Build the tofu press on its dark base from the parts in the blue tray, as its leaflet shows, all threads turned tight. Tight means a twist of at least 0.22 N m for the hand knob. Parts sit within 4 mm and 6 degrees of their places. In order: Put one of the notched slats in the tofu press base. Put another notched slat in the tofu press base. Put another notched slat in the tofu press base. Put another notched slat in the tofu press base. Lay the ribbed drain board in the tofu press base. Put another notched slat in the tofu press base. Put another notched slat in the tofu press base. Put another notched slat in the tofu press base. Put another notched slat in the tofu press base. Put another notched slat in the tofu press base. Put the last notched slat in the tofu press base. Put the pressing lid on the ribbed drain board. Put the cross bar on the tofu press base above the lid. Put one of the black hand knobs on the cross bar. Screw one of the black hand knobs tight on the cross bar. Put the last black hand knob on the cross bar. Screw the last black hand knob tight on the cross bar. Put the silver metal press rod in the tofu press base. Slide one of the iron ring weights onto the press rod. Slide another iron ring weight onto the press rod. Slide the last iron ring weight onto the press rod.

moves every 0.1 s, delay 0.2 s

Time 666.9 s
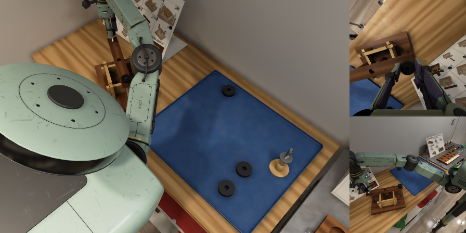C555 R439705498500600500496500600032e482674424

R501505500
R500505500
R499506500
R500506500
R500505500
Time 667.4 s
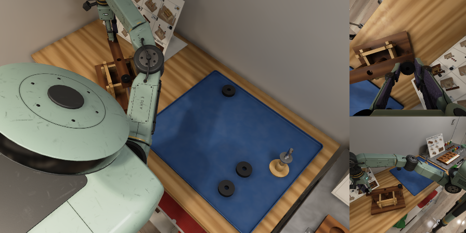C555 R439708498500600500496500600032e483676424

R500503500
hold
hold
hold
R500502500
R500503500500503500500
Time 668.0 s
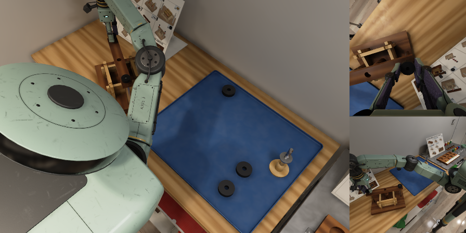C555 R439710498500600500496500600032e484676424

R500503500500521501500
R500501499500541501500
R500501499500551500500
R500501499500554500500
R500501499500554500500
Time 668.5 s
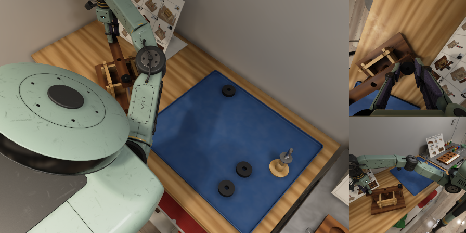C555 R439710498500600500533500594032e485677424

R500501499500554500500
R500501499500553500500
R500501500500554500500
R500501500500553501500
R500501500500554501500
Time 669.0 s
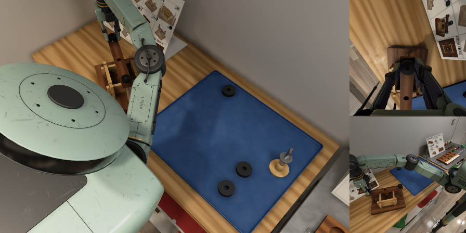C555 R439710498500600500596500527032e484675424

R500501499500554500500
R500501499500555500500
R500501500500553501500
R500501500500552501500
R500501500501553500500
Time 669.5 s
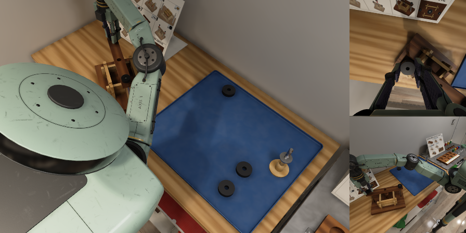C555 R439710498500600500577499436032e484673423

R500501499501554500500
R501501499501554501500
R501501499500553501500
R501501499500553501500
R500501499500549500500
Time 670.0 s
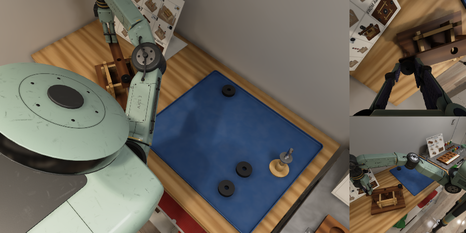C555 R439711498500600500491500400032e484671422

R500501499500531500500
R501501499500513500500
hold
hold
R501501499500500500510
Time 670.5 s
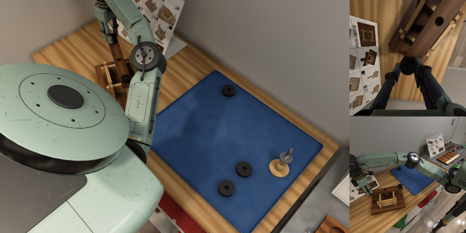C555 R439711498500600500439500421032e484670422

hold
hold
hold
R500499500500496500500
R500499500500478500500
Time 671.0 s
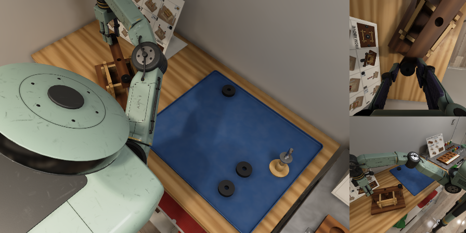C555 R440711498500600500438500421042e484670422

R500499500500458500500
R500499500500447500500
R500500500500445500500
R500500501500446499500
R500500500500445499500
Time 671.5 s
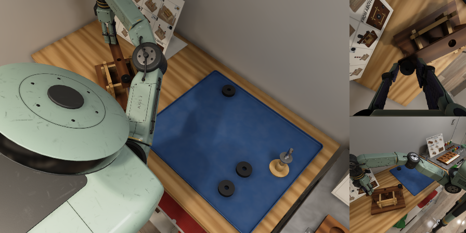C555 R439710498500600500493500400042e484671422

R499500500500445500500
R499501500500445500500
R500501500500446500500
R500500500500446499500
R500499500500445499500
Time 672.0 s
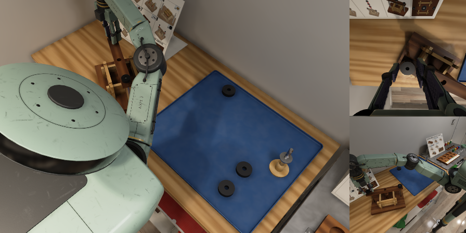C555 R439711498500600500579500439042e484673423

R500499500500446500500
R500500500500447500500
R500501500500446500500
R500501500500445500500
R500500500500446499500
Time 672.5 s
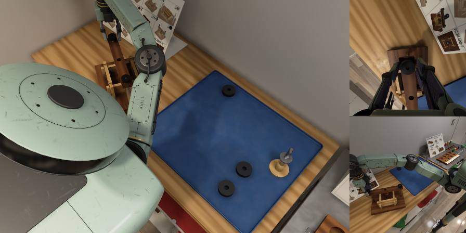C555 R439710498500600500595500532042e485675424

R500499500500445499500
R500500500500445500500
R500500500499446500500
R501500500500447499500
R500500500500446499500
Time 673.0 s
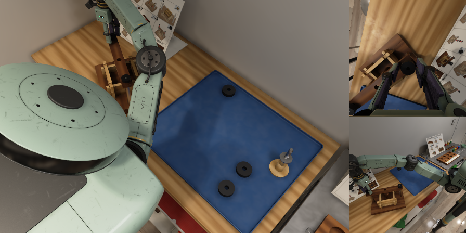C555 R439711498500600500525500597042e485676424

R500501500500446500500
R500500500500446500500
R500500500500446500500
R500499500500446499500
R500500500500447499500
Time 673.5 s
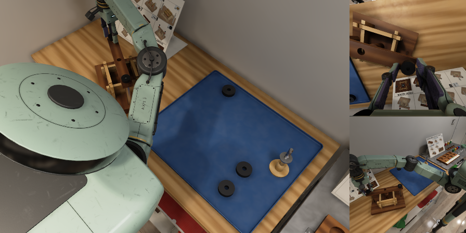C555 R439710498500600500434499575042e485678425

R500500500500445499500
R500500500500448500500
R500500500500466500500
hold
hold
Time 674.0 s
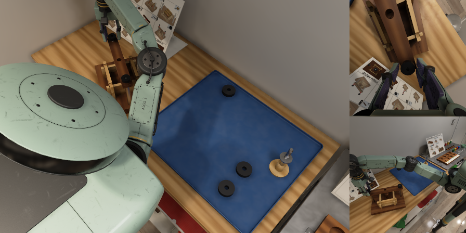C555 R439710498499600500400499492042e485679425

hold
R500500500500500500485
hold
hold
hold
hold
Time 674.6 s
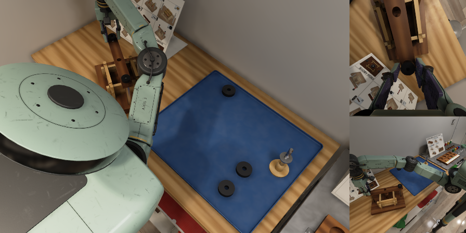C555 R439710498500600500401500487034e485679425

hold
R500500500500512500500
R500501500500533500500
R500501500500549500500
R500501500500554501500
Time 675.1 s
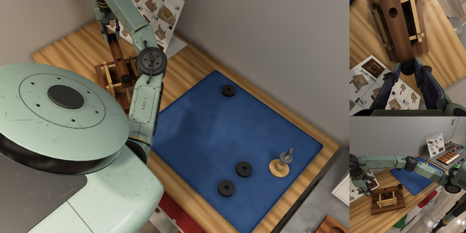C555 R439710498500600500400500493032e485679425

R500501500500555501500
R500501500500554501500
R500501500500555500500
R501501500500556500500
R501501500500555501500
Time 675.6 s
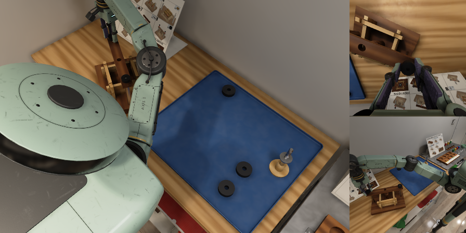C555 R439710498500600500443500582032e485677425

R501501500500555501500e501501501
R501501500500556500500
R501501500500555500500
R501501500500556500500
R501501499500554500500
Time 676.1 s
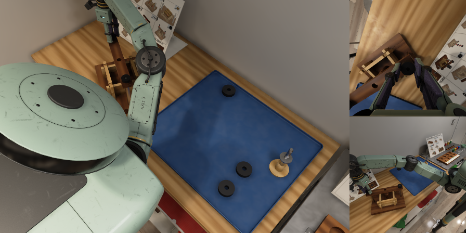C555 R439711498500600500537500593032e485677424

R501501499500554500500
R501501499500554500500
R501501499499555500500
R501501499499554500500
R501501499499555500500
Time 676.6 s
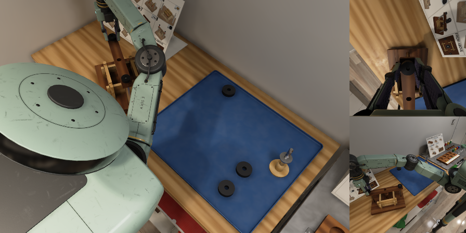C555 R439711498500600501598500520032e485675424

R501501498500555501500
R500501498500555501500
R500501498500554500500
R500501499499555500500
R500501499499555501500
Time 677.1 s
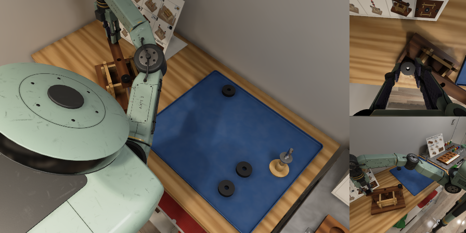C555 R439711498500600500571500429032e485673423

R500501499500555501500
R500501499500555500500
R500501499500555500500
R500501499500554500500
R500501499500542500500
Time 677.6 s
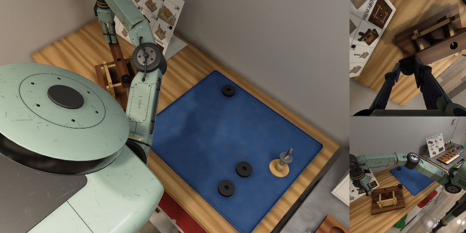C555 R439711498500600500489500401032e484671422

R500501499500522500500
hold
hold
R499501499500500500510
R499501499500500500509
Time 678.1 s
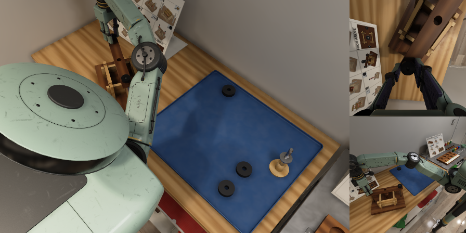C555 R440711498500600500436500423032e484670422

hold
hold
R500500501500496500500
R500499501500478500500
R500499500500458500500
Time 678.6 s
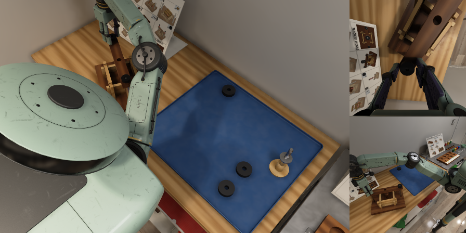C555 R439711498500600500436500423041e484670422

R500500500500447500500
R500501500500446500500
R500500500500445500500
R500500500500445499500
R501500500500446499500
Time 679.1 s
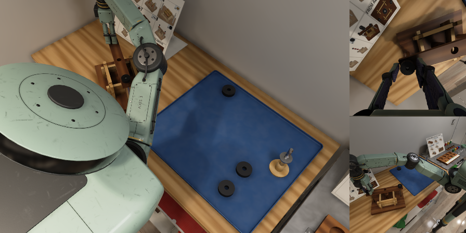C555 R439711498500600500510500401041e484672422

R500500500500445499500
R500500500500445500500
R499500500500445500500
R500500500500445500500
R500500500500446499500
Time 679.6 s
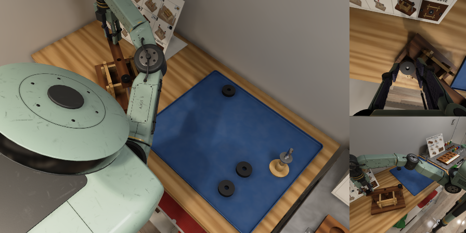C555 R439711498500600500589500454041e485674423

R500500500500445499500
R500500500500445500500
R500500500500445500500
R500500500500445499500
R500500500500445499500
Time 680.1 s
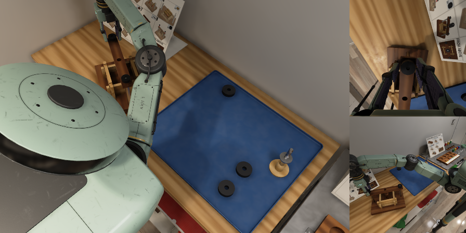C555 R439711498500600500588500548041e485675424

R500500500499446500500
R501500500499445500500
R500500500500446500500
R500500500501446499500
R500500500500445499500
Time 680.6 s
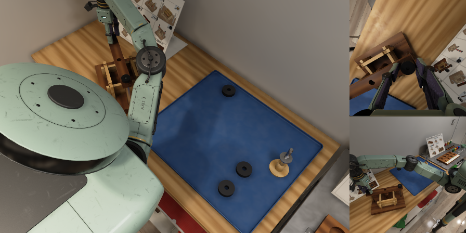C555 R439711498500600500507500600041e485677424

R500500500500446500500
R500500500500445500500
R500500500500446499500
R500500500500446499500
R500500500500445500500
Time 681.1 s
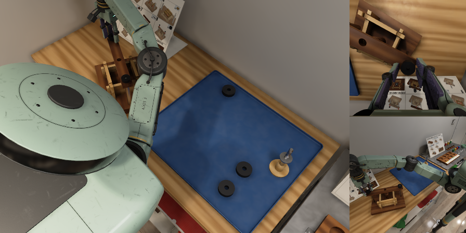C555 R440711498500600500421499561041e486678425

R500500500500449500500
R500500500500468499500
R500500500500488499500
hold
hold
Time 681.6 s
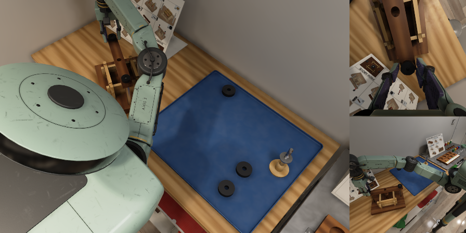C555 R439711498500600500401500487041e485679425

R500500500500500500486
hold
hold
hold
hold
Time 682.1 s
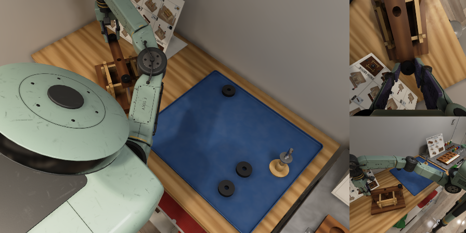C555 R439711498500600500401500487033e485679425

R500500500500501500494
R500500500500504500500
R500501500500522500500
R500501500500542501500
R500501500500552501500
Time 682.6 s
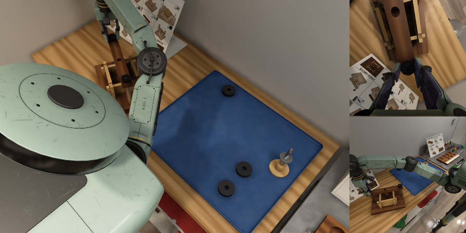C555 R439711498500600500400500492032e485679425

R500501500500555501500
R500501500500555501500
R501501500500554501500
R501501500500555501500
R501501500501556501500
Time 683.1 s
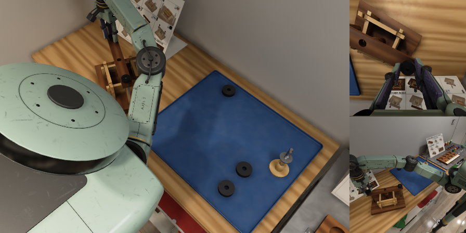C555 R439711498500600500434500575032e485678425

R501501500501556500500
R501501500500554500500
R501501499500555500500e502501499
R501501499500555500500
R501501499500555500500
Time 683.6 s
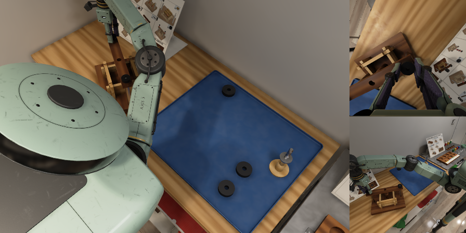C555 R439711498500600500527500596032e484676424

R501501499500554500500
R501501499500554500500
R501501499500556500500
R501501499500555500500
R500501499500556500500
